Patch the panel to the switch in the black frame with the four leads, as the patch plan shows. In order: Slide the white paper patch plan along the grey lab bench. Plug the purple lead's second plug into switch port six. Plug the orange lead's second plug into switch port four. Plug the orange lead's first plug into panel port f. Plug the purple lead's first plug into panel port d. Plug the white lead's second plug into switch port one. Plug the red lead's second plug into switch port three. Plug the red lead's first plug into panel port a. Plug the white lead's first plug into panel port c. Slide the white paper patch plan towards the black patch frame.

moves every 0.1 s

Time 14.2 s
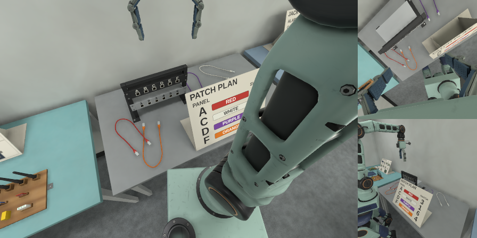C558 R490557355500600500600500506138e523497274

hold
B500499501
B500497504
B499493508
B499490513
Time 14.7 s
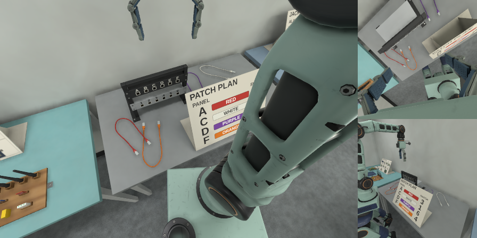C558 R490557355500600500600500506138e524497274

B498486517
B498483520
B498480524
B498478527
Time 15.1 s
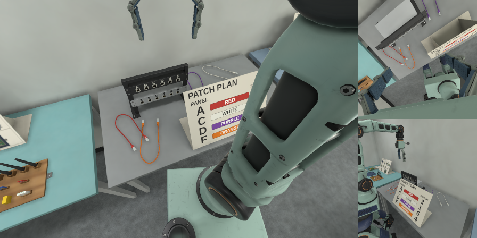C558 R490557355500600500600500506138e523498275

B498475531
B497472534
B497470537
B497468539
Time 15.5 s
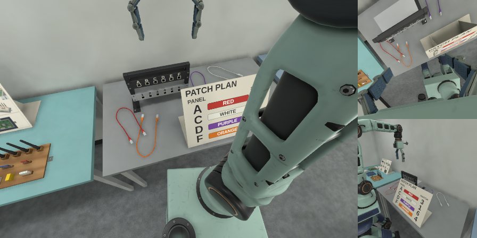C558 R490557355500600500600500506138e523498275

B498466541
B497464543
B497463545
B497462547
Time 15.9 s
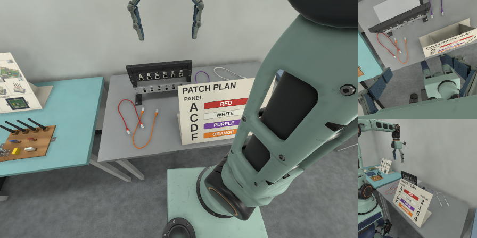C558 R490557355500600500600500506138e523498274

B497461547
B497461547
B497461548
B497461549
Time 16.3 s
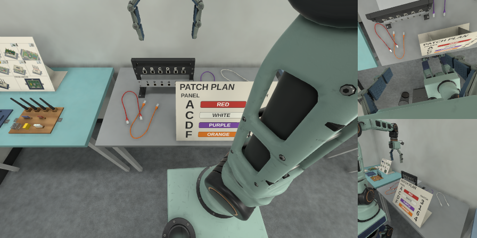C558 R490557355500600500600500506138e523497275

B497461548
B497462546
B497463544
B497464543
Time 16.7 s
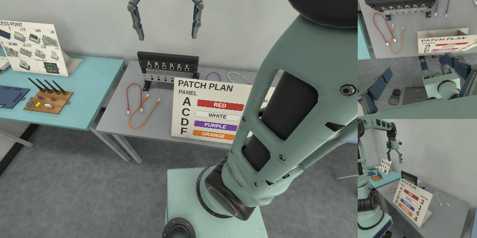C558 R490557355500600500600500506138e523497274

B497466542
B497469539
B498470537
B498472534
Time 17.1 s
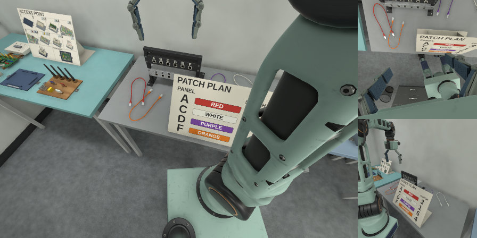C558 R490557355500600500600500506138e523497275

B498475531
B498478527
B498481524
B498483521
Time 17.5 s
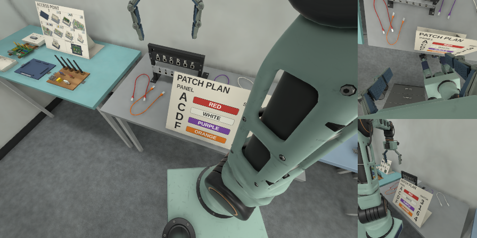C558 R490557355500600500600500506138e523497274

B498486516
B499490512
B499494508
B500497504
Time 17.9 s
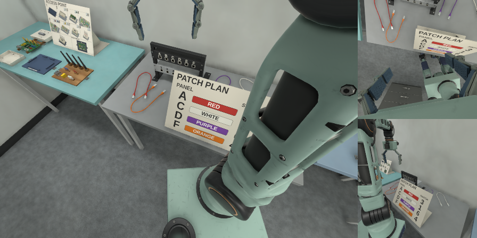C558 R490557355500600500600500506138e523497274

hold
hold
hold
hold
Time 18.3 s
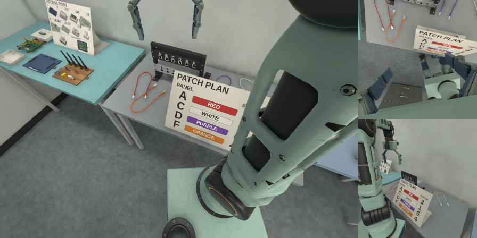C558 R490557355500600500600500506138e523497274

hold
R500501500
R500506500e500506500
R500514500e500515500
R500520500e500521500
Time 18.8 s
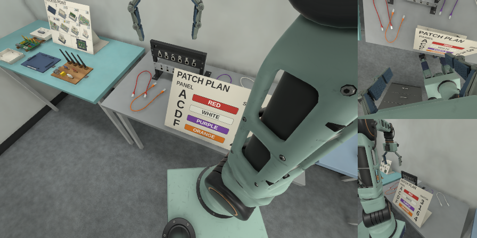C558 R490557355500600500600500506138e523496274

R500520500e500522500
R500516500e500517500
R500509500e500509500
hold
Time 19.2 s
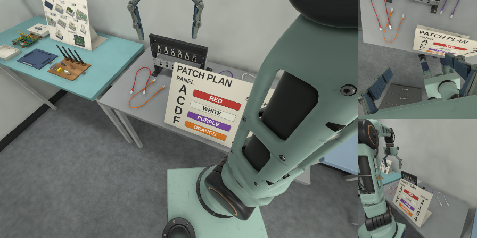C558 R490557355500600500600500506138e523498274

R500500500
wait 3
R501501501500499500500
R504502502499497499500
R507504504498495499500
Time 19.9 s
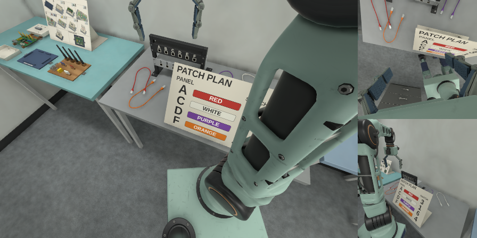C558 R491557355500600499600500508138e523498275

R510506506497493498500
R514508508495490498500
R517510509494488498500e497504517
R520512510494486499500e500504519
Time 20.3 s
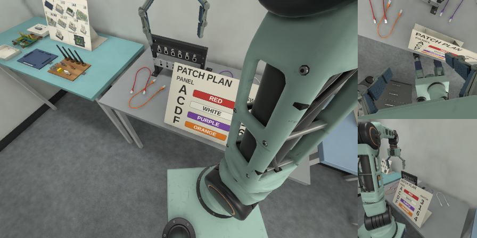C558 R496560358504600493597498522138e521499280

R524513510493485500500e500505521
R525514510491484501500e501506523
R528515511490483503500e504507526
R532516510490482505500e508507527
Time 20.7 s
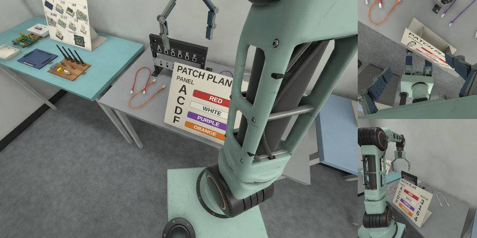C558 R508566363505598481589505545138e522501290

R533516509490482506500e512508526
R534516507491482508500e515509525
R534515506491483510500e518510523
R535514503492484512500e521510522
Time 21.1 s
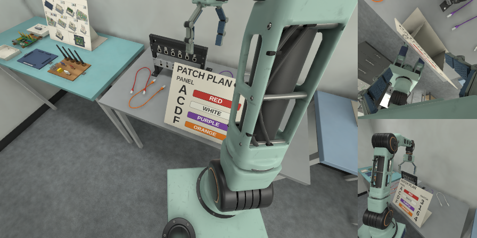C558 R522573366499594467572523565138e528505301

R534513503493485513500e523510519
R532512501495486513500e524510516
R529510500496488512500e524510513
R526508498497490511500e522509510
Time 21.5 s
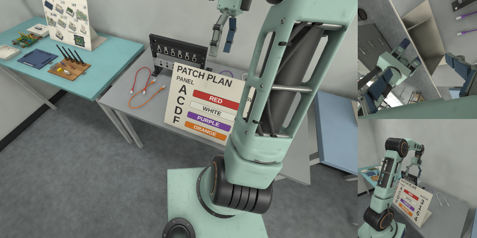C558 R536578367489590458551542576138e539510309

R522507498498491510500e519507507
R518505498499493509500
R514504499499495507500
R509503499500497504500
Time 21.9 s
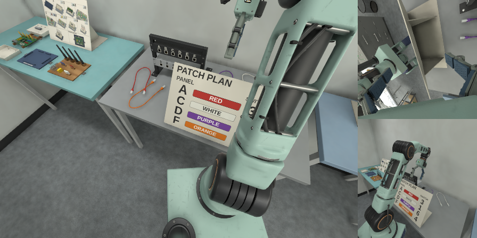C558 R544580366481587454535550579138e545512312

hold
R501500499500500500500
hold
hold
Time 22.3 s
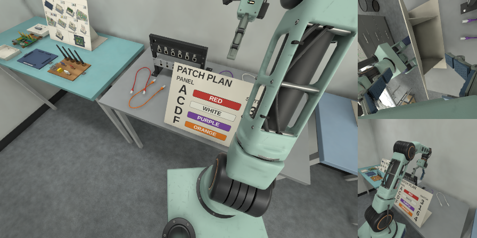C558 R545581366480587454534550580138e546513312

hold
R498505497500500500460
R497511494500500500460
R496518490500500500460
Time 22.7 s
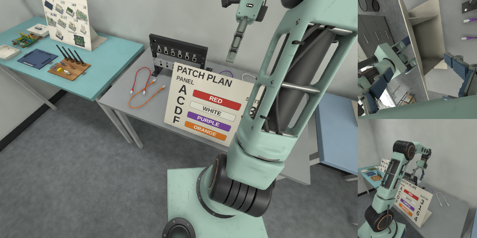C558 R545583365480587454534550580130e546512311

R495522488500500500460
R494524487500500500460
R494523488500500500460
R495518490500500500460
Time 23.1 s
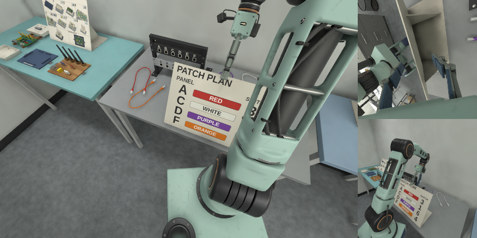C558 R542593359480587454534550580074e545510308

R497513493500500500460
R498507496500500500470
hold
R500500500
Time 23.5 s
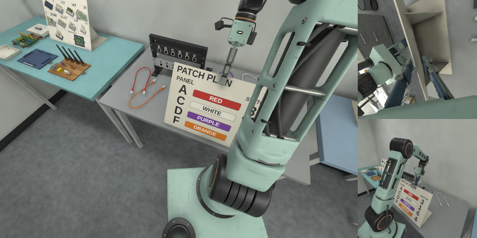C558 R541597357480586454534550580030e545509307

R500500500500500500470
hold
R500500500
hold
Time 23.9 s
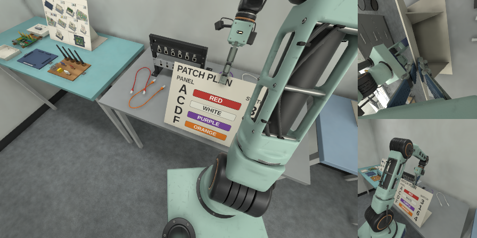C558 R541597357480586454534550580002e545509307

hold
hold
hold
hold
R503498498
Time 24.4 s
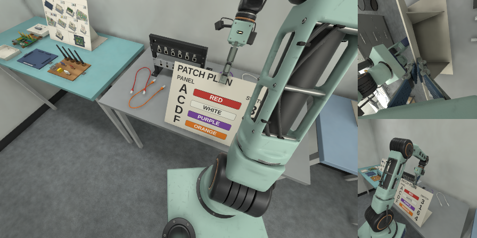C558 R541597357480586454534550580002e545509307

R508497496
R518496490
R528496485
R536497480
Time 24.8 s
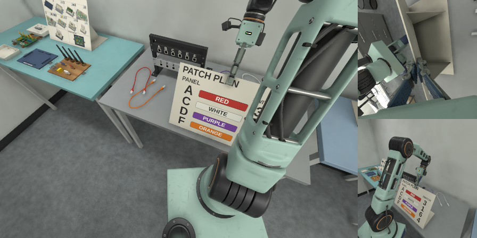C558 R549596353480587454534550580002e546508304

R541498477
R543498476
R542499475
R542499476
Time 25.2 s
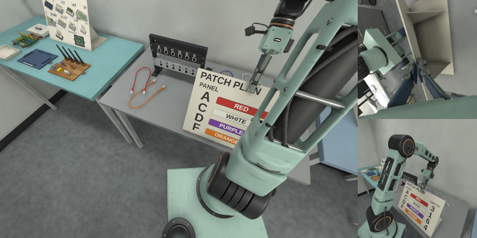C558 R567596343480587454534550580002e550506298

R543499476
R543499476
R542499476
R542499476
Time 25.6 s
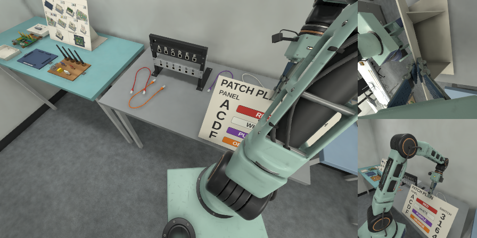C558 R585595333480587454534550580002e555506295

R541500477
R536501480
R528502484
R516503490
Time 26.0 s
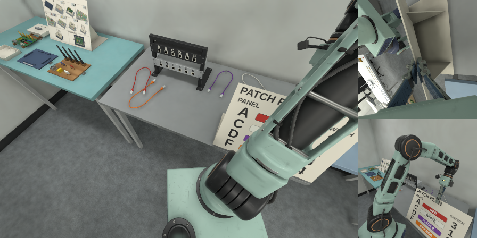C558 R601596324480587454534550580002e559507294

R508502495
R502501499
hold
hold
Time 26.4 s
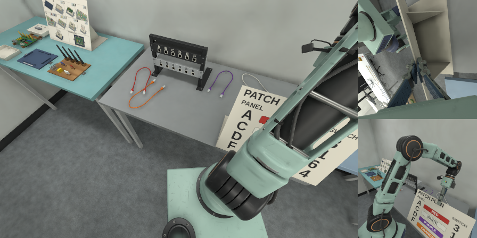C558 R603597323480587454534550579002e561508294

R500501500500499500524
hold
hold
hold
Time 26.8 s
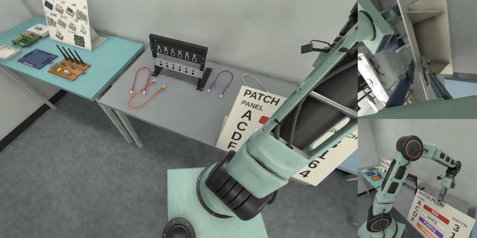C558 R603597323480586454533550580026e561508294

hold
hold
R500499501
R501494503
R502487507
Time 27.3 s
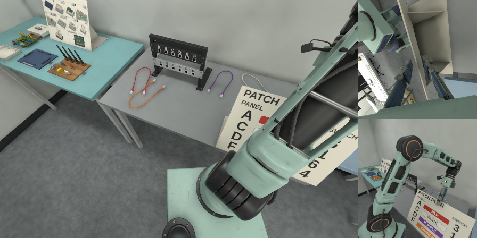C558 R603596323480586454533550580030e561508294

R504479513
R504476519501498500500
R497484527503494501500
R487497533504489502500
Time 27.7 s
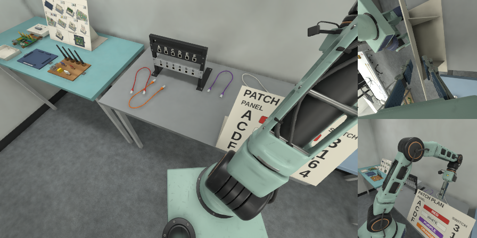C558 R604587331482588455530548582030e561509297

R477514540506483503500
R470528546508479505500
R467534548509478506500
R466534548509477506500
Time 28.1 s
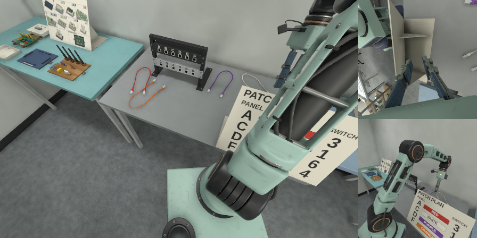C558 R592597350488591460501540591030e560512304

R465534548509477507500
R465534548509477508500
R466534548508478509500
R466534548508478509500
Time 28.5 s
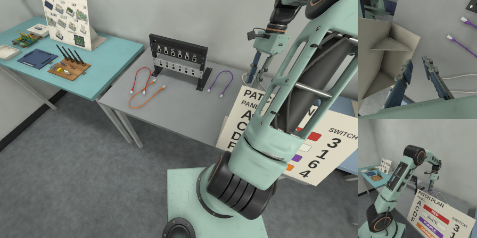C558 R577612371490594467466528590030e560519314

R465535548507477509500
R465535548507477509500
R466535548506477510500
R466535548505477510500
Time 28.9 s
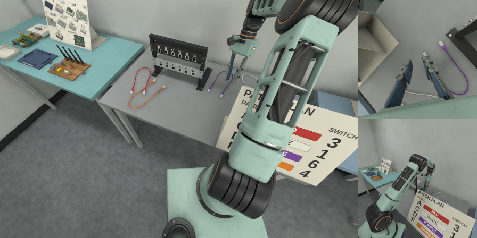C558 R562627392487595471434514574030e560533329

R468535544504479510500
R471534536503482509500
R479533522502487506500
R486532510502492503500
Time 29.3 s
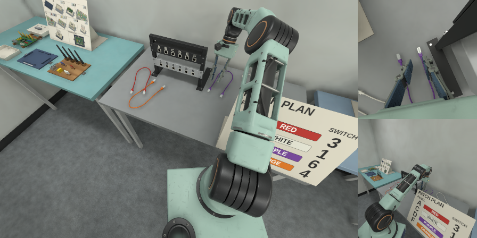C558 R549642407483594470415502553030e556554343

R493524501
R497515498501500501500
R499507498
hold
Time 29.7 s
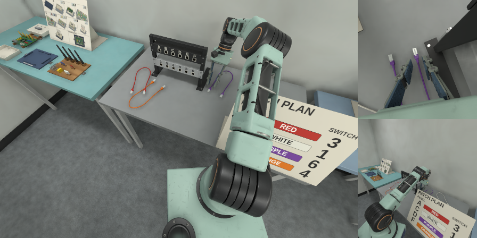C558 R547649407483594470414500551030e556557344

hold
hold
R500502499
R500504498
